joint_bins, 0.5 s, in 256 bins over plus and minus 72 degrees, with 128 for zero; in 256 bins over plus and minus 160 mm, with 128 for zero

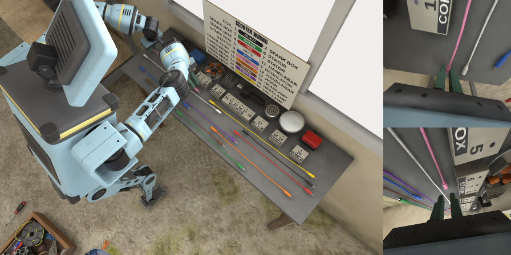R joints 107 -5 -116 55 82 -103 -27, 545 -105 48, -3 -64 -76, 100 -6 0, 15. L joints 112 27 -115 79 84 -79 -39, 564 235 34, 2 29 -96, -100 6 0, 10. Torso joints 448. Base. Camera 80 -695 1189, 23 35 -91, 70 -71 -10

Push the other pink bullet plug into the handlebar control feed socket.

126 127 127 126 127 129 127 35 128 128 128 128 128 128 128 0 128 128 128 128
